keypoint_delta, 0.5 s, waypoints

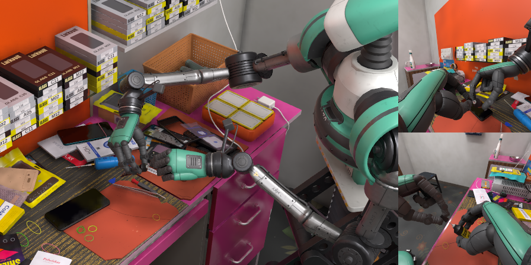R -66 1096 1314, 43 83 -36, -55 -8 -83, 20, tips 15 30 124, 24 64 125, 6 65 126, -10 42 57, -22 42 52. L -24 1062 1284, -67 63 40, 74 52 42, 0, tips 16 -37 123, 16 -55 124, 6 -45 64, -10 -42 57, -22 -41 52. Camera 1240, 5 60 80, 100 -8 0

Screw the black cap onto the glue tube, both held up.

R500500499492498489508501513t500507498i499496499m500496498r500500500l501499501 L497503503504503502497498498t500491497i501508497m500500500r499501500l500500499
